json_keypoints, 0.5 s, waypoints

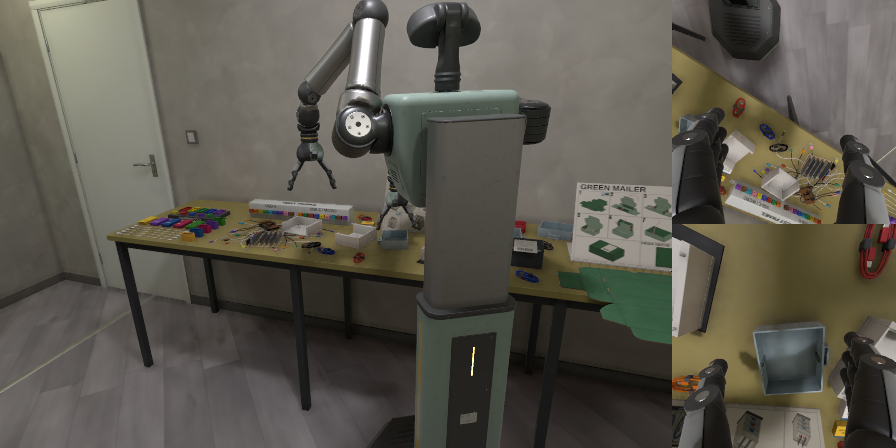R 569 -24 101, -1 0 -100, 30 95 0, 126, tips 0 -76 145, 23 75 146, 0 75 146, -23 75 146. L 405 328 336, 0 1 -100, 0 100 1, 126, tips 0 76 145, 23 -74 147, 0 -74 147, -23 -74 147. Base. Camera -969 433 659, 94 -12 -32, -15 -99 -4
{"right": {"points": [569.8, -24.1, 220.6, 547.0, -93.6, 100.7, 591.0, 45.8, 100.6], "thumb": [0.0, -76.1, 144.8], "index": [23.0, 74.7, 146.4], "middle": [0.0, 74.7, 146.4], "ring": [-23.0, 74.7, 146.4]}, "left": {"points": [404.9, 326.8, 455.9, 404.7, 400.6, 336.4, 405.3, 254.5, 335.4], "thumb": [0.0, 75.7, 144.9], "index": [23.0, -74.1, 146.5], "middle": [0.0, -74.1, 146.5], "ring": [-23.0, -74.1, 146.5]}, "base": [0.0, 0.0, 0.000]}

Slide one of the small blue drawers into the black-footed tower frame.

{"right": {"points": [566.2, -22.1, 223.0, 543.7, -91.8, 103.1, 587.6, 47.6, 102.9], "thumb": [0.0, -76.1, 144.4], "index": [23.0, 74.4, 146.8], "middle": [0.0, 74.4, 146.8], "ring": [-23.0, 74.4, 146.8]}, "left": {"points": [400.4, 329.3, 456.9, 400.6, 403.0, 337.3, 401.2, 256.9, 336.6]}, "base": [13.8, -7.8, 0.010]}
